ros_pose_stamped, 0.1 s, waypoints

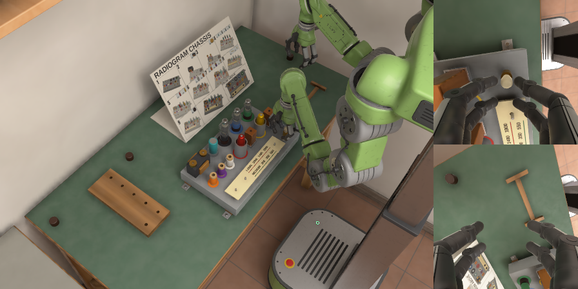R 475 -267 183, 0 0 -100, -92 38 0, 64, tips 19 -40 146, 18 40 146, -18 40 146, -18 -40 147. L 362 5 94, 0 0 -100, -99 17 0, 23, tips 18 19 147, 18 -20 147, -18 -19 146, -18 19 146. Base. Camera -32 921 1341, 35 -47 -81, -79 -61 1
right_pose: {position: {x: 0.4752, y: -0.2670, z: 0.1829}, orientation: {x: -0.555, y: 0.832, z: 0.001, w: 0.002}}
right_gripper: {position: 0.0635}
right_thumb: {thumb_x: 0.0185, thumb_y: -0.0397, thumb_z: 0.1465}
right_index: {index_x: 0.0184, index_y: 0.0398, index_z: 0.1463}
right_middle: {middle_x: -0.0184, middle_y: 0.0396, middle_z: 0.1464}
right_ring: {ring_x: -0.0184, ring_y: -0.0397, ring_z: 0.1467}
left_pose: {position: {x: 0.3623, y: 0.0049, z: 0.0938}, orientation: {x: 0.644, y: -0.765, z: -0.001, w: 0.001}}
left_gripper: {position: 0.0229}
left_thumb: {thumb_x: 0.0184, thumb_y: 0.0193, thumb_z: 0.1467}
left_index: {index_x: 0.0184, index_y: -0.0197, index_z: 0.1466}
left_middle: {middle_x: -0.0184, middle_y: -0.0193, middle_z: 0.1463}
left_ring: {ring_x: -0.0184, ring_y: 0.0192, ring_z: 0.1463}
base: {forward: 0.0000, left: 0.0000, turn_left: 0.000}

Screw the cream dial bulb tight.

right_pose: {position: {x: 0.4754, y: -0.2668, z: 0.1829}, orientation: {x: -0.555, y: 0.832, z: 0.001, w: 0.002}}
right_gripper: {position: 0.0631}
right_thumb: {thumb_x: 0.0185, thumb_y: -0.0387, thumb_z: 0.1465}
right_index: {index_x: 0.0184, index_y: 0.0396, index_z: 0.1463}
right_middle: {middle_x: -0.0184, middle_y: 0.0397, middle_z: 0.1464}
right_ring: {ring_x: -0.0184, ring_y: -0.0393, ring_z: 0.1467}
left_pose: {position: {x: 0.3589, y: 0.0045, z: 0.0937}, orientation: {x: 0.720, y: -0.694, z: -0.001, w: 0.002}}
left_gripper: {position: 0.0219}
left_thumb: {thumb_x: 0.0184, thumb_y: 0.0192, thumb_z: 0.1467}
left_index: {index_x: 0.0184, index_y: -0.0188, index_z: 0.1468}
left_middle: {middle_x: -0.0184, middle_y: -0.0188, middle_z: 0.1463}
left_ring: {ring_x: -0.0184, ring_y: 0.0187, ring_z: 0.1465}
base: {forward: 0.0000, left: 0.0001, turn_left: 0.000}
